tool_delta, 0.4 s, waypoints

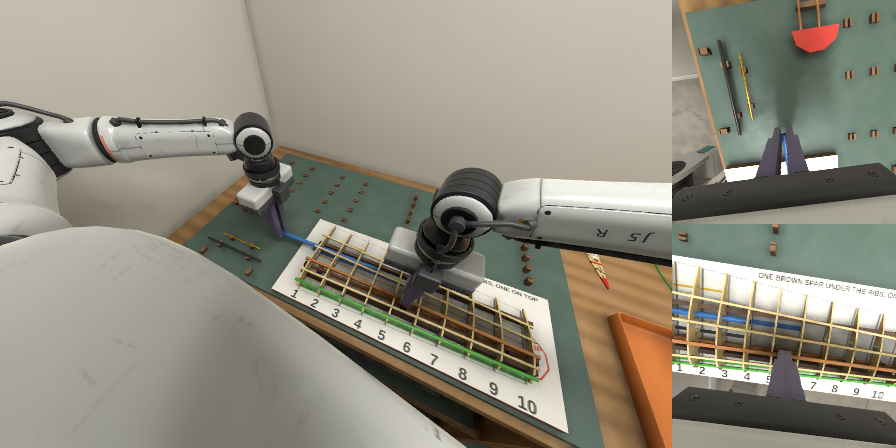R 142 430 183, -1 100 0, 90 1 -43, 0. L -148 450 377, -1 100 1, 43 0 91, 9. Base. Head 34 49. Camera 503, 0 75 66, 100 0 0

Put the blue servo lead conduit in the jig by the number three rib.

R500501504500500500500 L489501501500500500496 B500500500
